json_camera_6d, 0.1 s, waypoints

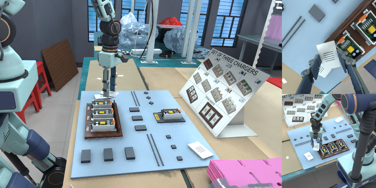R -144 -18 994, -7 90 42, -35 37 -86, 49. Base. Camera 489, 8 -91 -41
{"arm": {"position": [-0.144, -0.018, 0.994], "rotation": [0.936, 0.209, -0.285, -0.345, 0.371, -0.862], "gripper": 0.049}, "base": [0.000, 0.000, 0.000]}

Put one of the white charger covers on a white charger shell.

{"arm": {"position": [-0.159, -0.001, 0.952], "rotation": [0.993, 0.033, 0.111, 0.087, 0.423, -0.902], "gripper": 0.041}, "base": [0.000, 0.000, 0.000]}
